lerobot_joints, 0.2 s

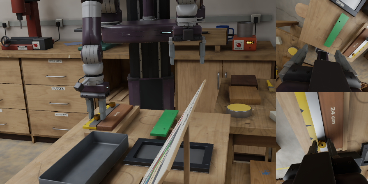R joints 3 55 32 70 0 24 -166, 492 -207 58, -1 0 -100, 29 96 0, 35. L joints -10 29 20 98 0 34 10, 454 123 238, 0 0 -100, 0 -100 0, 94. Torso joints 886. Base. Camera 1640 -26 478, -96 -3 -28, -1 100 -5
{"right_j1.pos": 2.5, "right_j2.pos": 54.8, "right_j3.pos": 31.5, "right_j4.pos": 69.9, "right_j5.pos": 0.3, "right_j6.pos": 24.0, "right_j7.pos": -166.1, "right_grip.pos": 37, "left_j1.pos": -9.6, "left_j2.pos": 28.6, "left_j3.pos": 19.8, "left_j4.pos": 97.7, "left_j5.pos": 0.0, "left_j6.pos": 33.8, "left_j7.pos": 9.6, "left_grip.pos": 100, "t1.pos": 885.6, "forward.pos": 0.0, "left.pos": 0.0, "turn_left.pos": 0.0}

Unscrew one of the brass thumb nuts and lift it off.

{"right_j1.pos": 2.4, "right_j2.pos": 54.8, "right_j3.pos": 31.5, "right_j4.pos": 69.8, "right_j5.pos": 0.0, "right_j6.pos": 24.2, "right_j7.pos": -165.5, "right_grip.pos": 42, "left_j1.pos": -9.6, "left_j2.pos": 28.7, "left_j3.pos": 19.8, "left_j4.pos": 97.7, "left_j5.pos": 0.0, "left_j6.pos": 33.8, "left_j7.pos": 9.6, "left_grip.pos": 100, "t1.pos": 885.6, "forward.pos": -0.1, "left.pos": 0.0, "turn_left.pos": 0.0}
